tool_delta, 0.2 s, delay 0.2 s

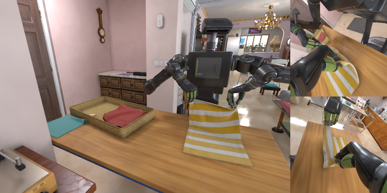R 282 297 845, 17 98 11, 59 -1 -81, 0, tips 15 42 124, 22 53 126, 5 49 126, -12 47 121, -28 49 109. L 506 307 771, -7 100 -4, 71 2 -70, 0, tips 14 -39 126, 21 -50 126, 8 -50 127, -13 -47 122, -27 -49 110. Base. Camera 1295, 0 31 95, 100 1 0

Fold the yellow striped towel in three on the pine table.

R510488533503505498500t503530484i497479490m501491496r500500500l500501500 L521493529497511494500t505464483i498520491m497512494r500499500l500500500 B500500500
